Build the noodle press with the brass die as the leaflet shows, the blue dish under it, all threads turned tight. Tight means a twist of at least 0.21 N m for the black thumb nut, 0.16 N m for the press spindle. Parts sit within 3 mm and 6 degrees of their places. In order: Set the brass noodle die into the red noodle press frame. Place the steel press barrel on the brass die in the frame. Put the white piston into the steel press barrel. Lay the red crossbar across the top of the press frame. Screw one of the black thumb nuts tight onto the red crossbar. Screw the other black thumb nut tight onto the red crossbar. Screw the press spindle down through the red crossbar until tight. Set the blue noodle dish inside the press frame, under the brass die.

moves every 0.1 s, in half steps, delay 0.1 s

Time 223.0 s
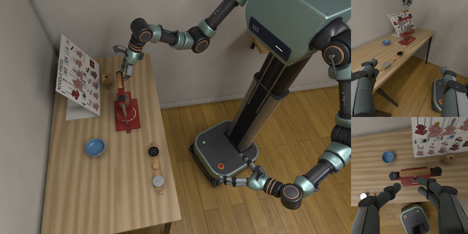C557 R454698435460591489487506599034t500474645i512525647m488525647e538681477 L572725335431541559569511572126t500575645i512426647m488426647e672678349

R487494502502508509500i500499500
R493498504500504506500
Rt500501501i500499500
hold
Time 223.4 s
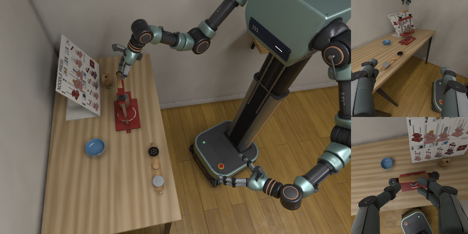C557 R452698435456589492491505599033t500474645i512524647m488524647e539682476 L572725335431541559569511572126t500575645i512426647m488426647e672678349

hold
hold
B504500504
R501498502 B515502515
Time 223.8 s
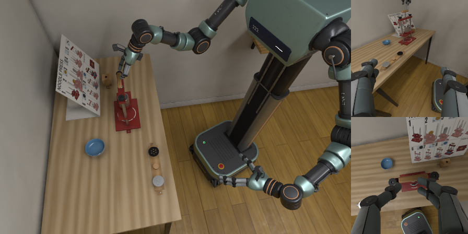C557 R452697435456589491490505599032t500475646i512524647m488524647e538682476 L572724334431541559568511572126t500575645i512426647m488426647e672678349

B529505531
B541508543
B546509547
B543508543
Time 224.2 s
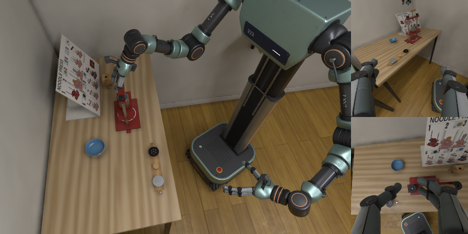C557 R444697406457589487480505598032t500475646i512524647m488524647e526682456 L575724319425541551560511579126t500575645i512426647m488426647e672679344

B532506534
B515503517
hold
hold
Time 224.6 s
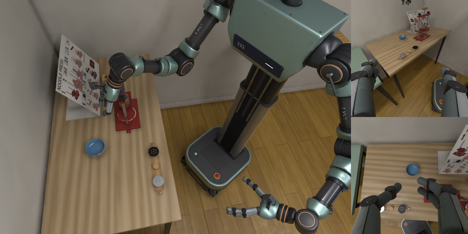C557 R440698387458589485474504596032t500475646i512524647m488524647e520682444 L576725308422541547555511583126t500575645i512426647m488426647e674678341

hold
hold
hold
hold
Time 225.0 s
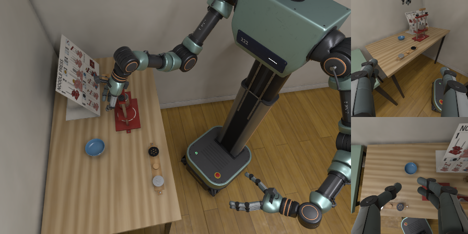C557 R441698389458589484474505596032t500475646i512524647m488524647e520682444 L577724311422541547555512583126t500575645i512426647m488426647e672679341

hold
hold
hold
hold
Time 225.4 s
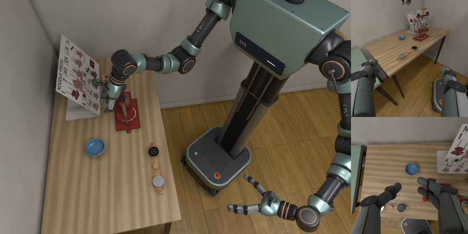C557 R441698388458589484474505596032t500475646i512524647m488524647e520682444 L577725310422541547555511583126t500575645i512426647m488426647e673678341

R499502502 L499500502
R496508498e497506496 L496508498e494510499
R498518499e499516497 L498516499e496520498
R501526503e498528499 L501526503e498530499
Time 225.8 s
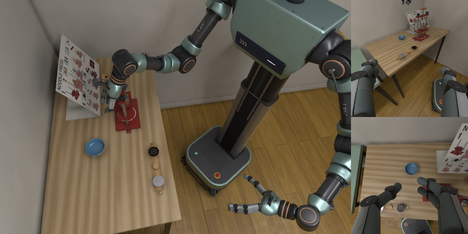C557 R441699389458589484474505596032t500475646i512524647m488524647e520682444 L577726310422541547555511583126t500575645i512426647m488426647e672679341

R503534504e500536500 L503534504e498538499
R502546505e500544500 L502546505e495548502
R501554503e502546501 L501552503e490552502
R501550503e500544500 L499548502e493548501
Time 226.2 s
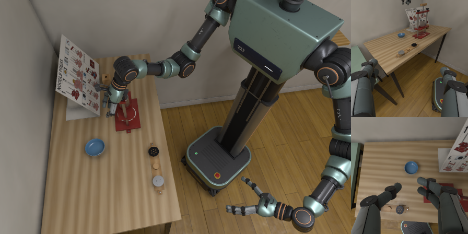C557 R441709389458589484474505596032t500475646i512524647m488524647e520692444 L577736310422541547555511583126t500575645i512426647m488426647e672689342

R501542503e498542499 L499540502e496544500
R501540503e498542499 L501540503e498544499
R501540503e498542499 L501540503e498544499
R501542503e498542499 L501540503e497546501
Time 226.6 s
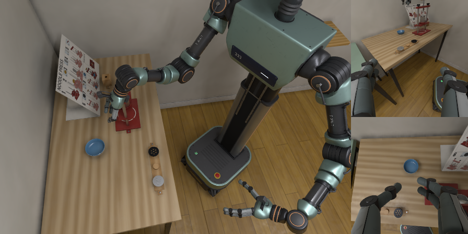C557 R441718389458589484474505596032t500475646i512524647m488524647e520701444 L577745310422541547555511583126t500575645i512426647m488426647e671698342

R501542503e498542499 L501542503e496546500
R501540503e498542499 L501540503e498544499
R501540503e498542499 L501540503e498544499
R501542503e498542499 L501542503e497546501
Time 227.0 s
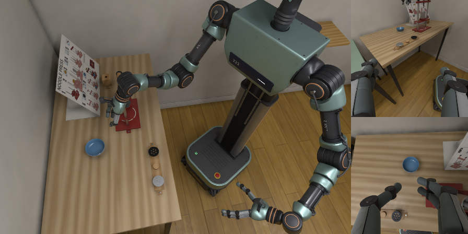C557 R441727389458589484474505596032t500475646i512524647m488524647e520711444 L577755310422541547555511583126t500575645i512426647m488426647e672708342

R501544503e500542500 L501542503e496546500
R501540503e498542499 L501538503e498544499
R501542503e498542499 L499540502e496544498
R501540503e498542499 L501542503e496546500
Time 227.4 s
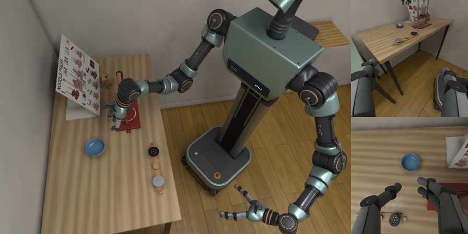C557 R441736389458589484474505596032t500475646i512524647m488524647e520719444 L577763310422541547555511583126t500575645i512426647m488426647e672716342

R501544503e498542499 L501542503e496546500
R501540503e498542499 L501540503e498544499
R501540503e498542499 L501540503e498544499
R501540503e498542499 L501540503e498546499
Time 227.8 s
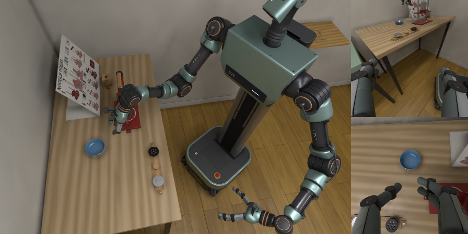C557 R441746389458589484474505596032t500475646i512524647m488524647e520729444 L577773310422541547555511583126t500575645i512426647m488426647e671726342

R501538503e496540498 L501536503e499542497
R501530503e495538497 L499530502e502540496
R501520503e495528497 L501520503e504530497
L501508503
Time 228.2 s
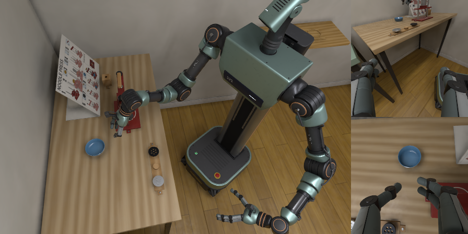C557 R441752389458589484474505596032t500475646i512524647m488524647e520737444 L577779310422541547555511583126t500575645i512426647m488426647e672733341

hold
hold
hold
R499502502
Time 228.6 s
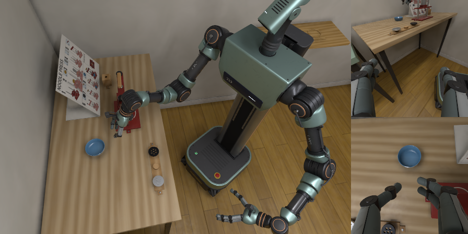C557 R441752389458589484474505596032t500475646i512524647m488524647e520737444 L577779310422541547555511583126t500575645i512426647m488426647e672733341

hold
R492502503500504504500
R481502502499508511500
R466514501499514520500
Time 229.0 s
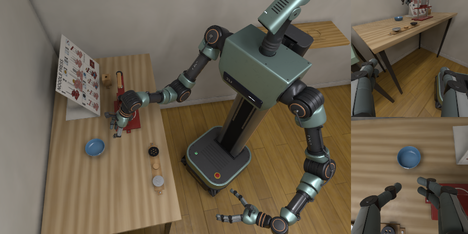C557 R439753389454588485476504597032t500475646i512524647m488524647e520737443 L577780310422541547555511583126t500575645i512426647m488426647e672733341

R454524502500520527500
R454536504500522531500
R457542506500524533500
R460544509499522530500
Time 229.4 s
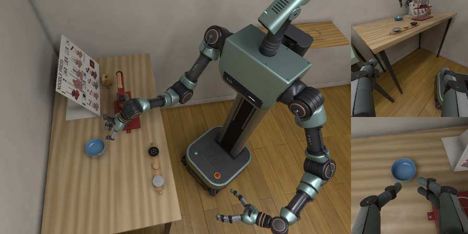C557 R429760389436577494491500600032t500475646i512524647m488524647e524739442 L577780310422541547555511583126t500575645i512426647m488426647e672733341

R466540510499520529500
R469538509500518527500
R472530507500514522500
R478518505499508515500
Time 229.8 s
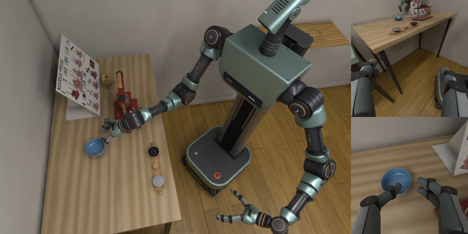C557 R423767391424565502503500600032t500475646i512524647m488524647e527740442 L577780310422541547555511583126t500575645i512426647m488426647e672733341

R485512504498506508500
R491506505500504504500
hold
hold
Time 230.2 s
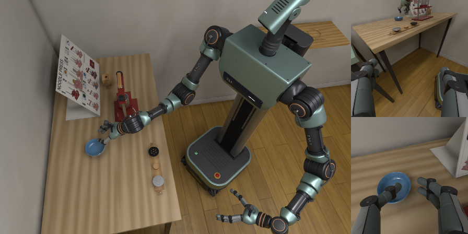C557 R419769391420560505507500600032t500475646i512524647m488524647e526739441 L577780310422541547555511583126t500575645i512426647m488426647e672733341

R501500503
R501500503
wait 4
R500498500
hold
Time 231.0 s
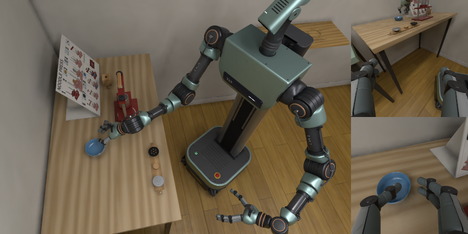C557 R419769391420560505507500600032t500475646i512524647m488524647e526739441 L577780310422541547555511583126t500575645i512426647m488426647e672733341

R502498501
hold
hold
R492512503
R483526503
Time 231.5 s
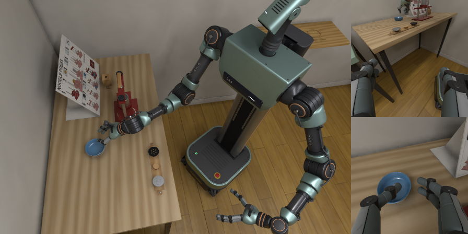C557 R419769391420560505507500600032t500475646i512524647m488524647e525738440 L577780310422541547555511583126t500575645i512426647m488426647e672733341

R478536505
R480536504
R487536505
R489528504
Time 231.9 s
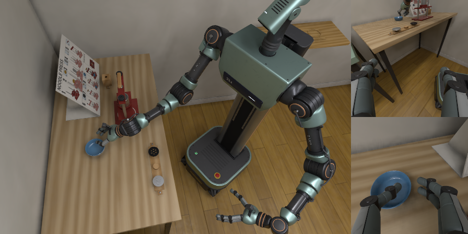C557 R416776391420560506507500600032t500475646i512524647m488524647e523736440 L577780310422541547555511583126t500575645i512426647m488426647e672733341

R494524504
R496516503
R499508502
hold
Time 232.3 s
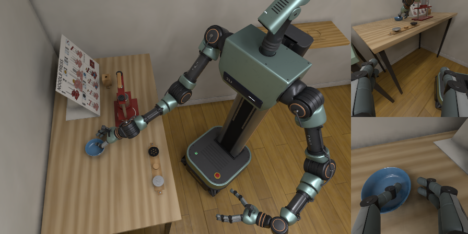C557 R414782391420560505507500600032t500475646i512524647m488524647e521735439 L577780310422541547555511583126t500575645i512426647m488426647e672733341

hold
Rt500505500i500496500m500496500
Ri500495500m500495500
Rt500506500i500495500m500495500
Rt500506500i500495500m500495500
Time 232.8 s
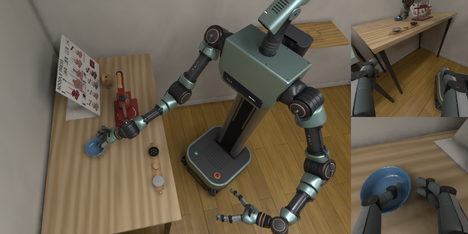C557 R414782391420560505507500600025t500479646i512520647m488521647e521735439 L577780310422541547555511583126t500575645i512426647m488426647e672733341

Rt500505500i500495500m500495500
Rt500506500i500495500m500495500
Rt500505500i500495500m500495500
Rt500505500i500495500m500495500
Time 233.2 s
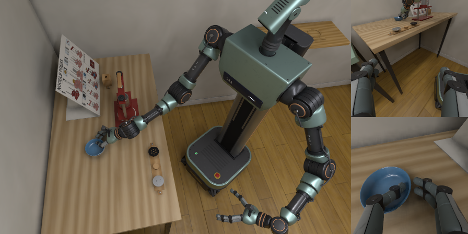C557 R414782391420560505507500600014t500485646i512516647m488516647e521735439 L577780310422541547555511583126t500575645i512426647m488426647e672733341

Rt500506500i500495500m500495500
Rt500505500i500495500m500495500
Rt500506500i500495500m500495500
Rt500501500i500499500m500495500
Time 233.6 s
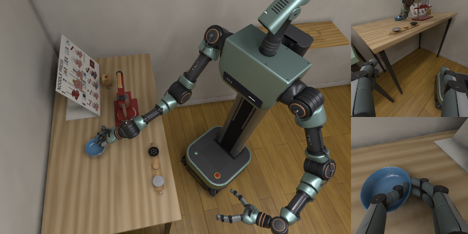C557 R414782391420560505507500600002t500491646i512510647m488510647e521735439 L577780310422541547555511583126t500575645i512426647m488426647e672733341

Rt500502499i500498499m500497500
Rt500511495i500490496m500493497
Rt500521489i500483492m500487493
Rt500527484i500478489m500482490
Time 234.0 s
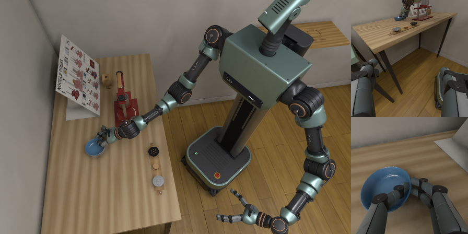C557 R414782391420560505507500600000t500492646i512509647m488507647e521735439 L577780310422541547555511583126t500575645i512426647m488426647e672733341

R501496503497500501500t500525484
R501484503491500500500t500525484i500478489m500481490
R505474503485500499500
R526464497478498496500
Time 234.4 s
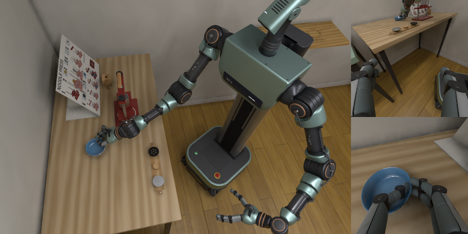C557 R414780391420560503507504600000t500494645i512508647m488507646e522737441 L577780310422541547555511583126t500575645i512426647m488426647e672733341

R554462490474496490500
R580464486473494482500
R598470485476494477500
R606478491476494475500
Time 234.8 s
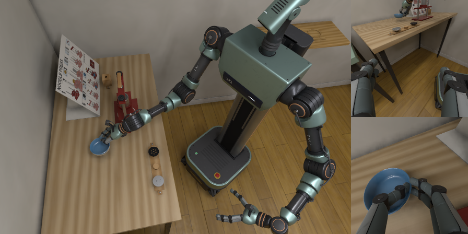C557 R426773388426567490505521598000t500494645i512508647m488507646e531744447 L577780310422541547555511583126t500575645i512426647m488426647e672733341

R606482502476494475500
R603488517478496476500
R602492532482498478500
R597496551486500482500
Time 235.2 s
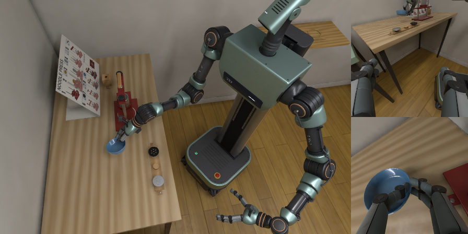C557 R446771388437575477506534594000t500494645i512508647m488507646e540749451 L577780310422541547555511583126t500575645i512426647m488426647e672733341

R589500565491502487500
R579502576497504492500
R569504582504506497500
R563504590507510503500
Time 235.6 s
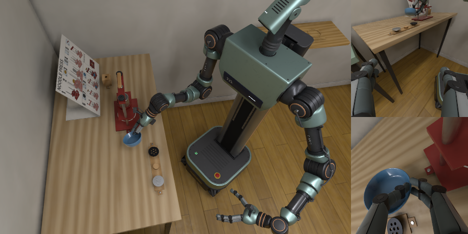C557 R466770402445579473511539592000t500494645i512508647m488507646e558754467 L577780310422541547555511583126t500575645i512426647m488426647e672733341

R555504593512512508500
R550506595514512511500
R543506599518512513500
R534506601521514517500
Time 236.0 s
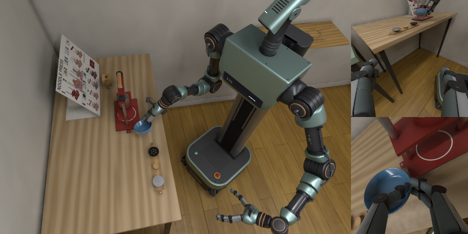C557 R478772422438577484516532594000t500494645i512508647m488507646e574753479 L577780310422541547555511583126t500575645i512426647m488426647e672734341

R526508603524516520500
R517510602524516523500
R508512599524516523500
R487512578521514521500
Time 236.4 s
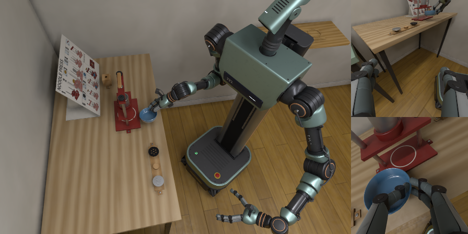C557 R482773441428570501521520596000t500494645i512508647m488507646e585749488 L577780310422541547555511583126t500575645i512426647m488426647e672734341

R469512556516510517500
R448508524509506509500
R437504501
R435504491
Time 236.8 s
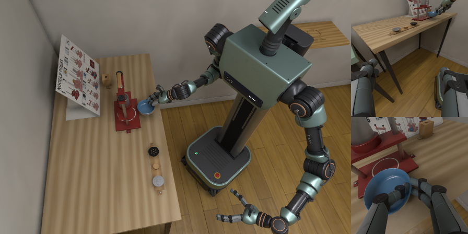C557 R474775452421559515527512596000t500494645i512507647m488507646e575749498 L577779310422541547555511583126t500575645i512426647m488426647e672734341

R444504491
R461500494t500524485i500480490m500479489
R476498495
R490500497
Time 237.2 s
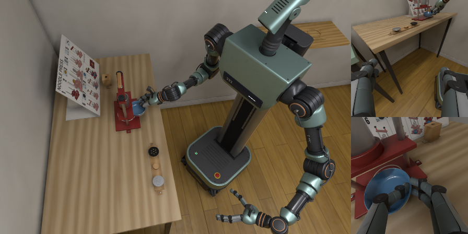C557 R464776451421560515527511596000t500494645i512507647m488507646e565750498 L577780310422541547555511583126t500575645i512426647m488426647e672734341

L502498501
hold
R501498503
hold
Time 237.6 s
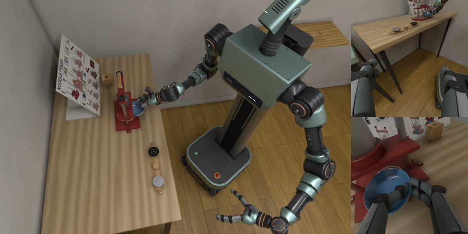C557 R463776450421560515527511596000t500494645i512507647m488507646e564750498 L577780310422541547555511583126t500575645i512426647m488426647e672734341

hold
hold
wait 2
R484500497
R466504492501500498500
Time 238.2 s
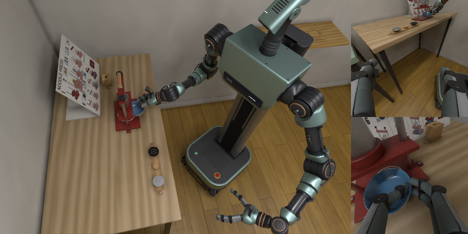C557 R462777450421560515527511596000t500494645i512507647m488507646e563751498 L577780310422541547555511583126t500575645i512426647m488426647e672734341

R455504492
R455506492500500496500
R461504492
R470504494
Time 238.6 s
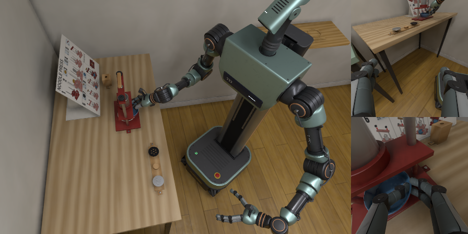C557 R454778448423561515527510596000t500494645i512507647m488507646e556751496 L577780310422541547555511583126t500575645i512426647m488426647e672734341

R481504498
R489506499
hold
R500502500
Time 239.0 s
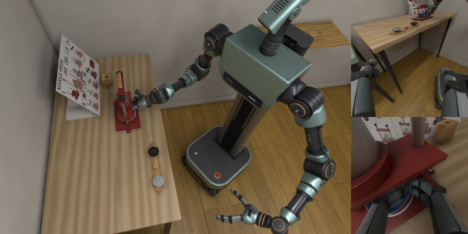C557 R450779447423561515527510596000t500494645i512508647m488507646e551751494 L577780310422541547555511583126t500575645i512426647m488426647e672733341

R500500500
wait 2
Rt500518490i500485493m500484492
Rt500506497i500495498m500494498
Rt500499500i500501500m500501500
Rt500498500i500502500m500502500
Rt500497500i500503500m500503500
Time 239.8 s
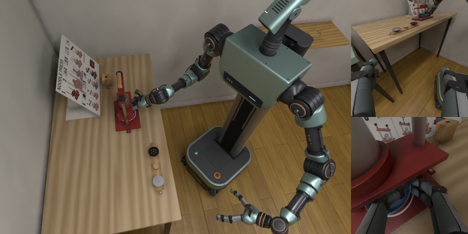C557 R450779447423562515527510596000t500492646i512509647m488509647e551751494 L577780310422541547555511583126t500575645i512426647m488426647e672734341

Rt500497500i500504500m500504500
Rt500487500i500511500m500512500
Rt500486500i500512500m500512500
Rm500511500
Rm500508500
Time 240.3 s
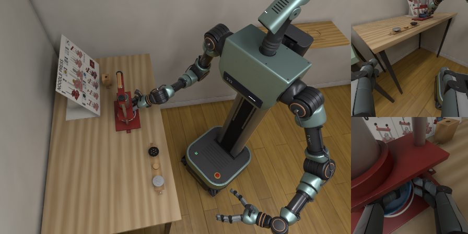C557 R450779447423562515527510596023t500479646i512520647m488519646e551751494 L577780310422541547555511583126t500575645i512426647m488426647e672734341

Rm500506500
hold
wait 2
Rm500502501
hold
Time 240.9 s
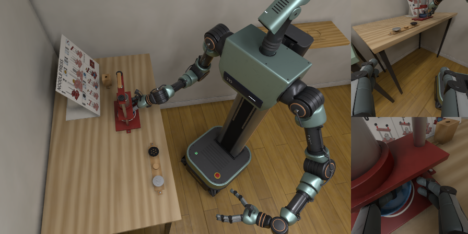C557 R450779447423561515527510596030t500476646i512523647m488525646e551751494 L577780310422541547555511583126t500575645i512426647m488426647e672734341

R504498502m500501501
R513490495
R523482489m500500501
R532474484m500498500
R537472483
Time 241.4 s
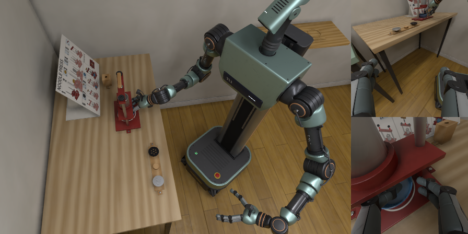C557 R453777445423562515527510596031t500476646i512523647m488525647e553752493 L577780310422541547555511583126t500575645i512426647m488426647e672734341

R544470483
R551468487
R563468499
R571470510
